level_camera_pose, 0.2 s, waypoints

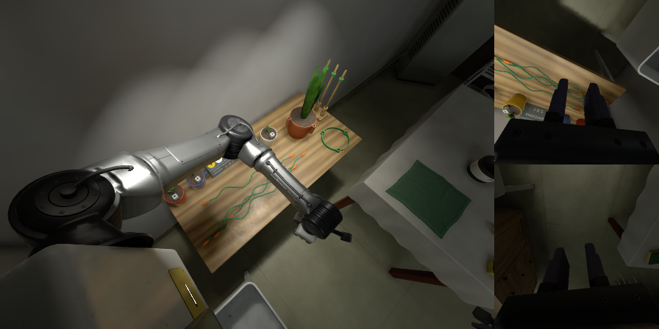R 640 659 -207, 0 100 0, 55 0 83, 27. L 190 660 78, 0 100 0, -54 0 -84, 26. Head 51 65. Camera 981, 0 90 43, 100 0 0
R660665198500600500555500583027 L547665269500600500446500416026 E500500

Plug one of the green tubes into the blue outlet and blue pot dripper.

R660665199500600500555500584027 L547665270500600500447500415026
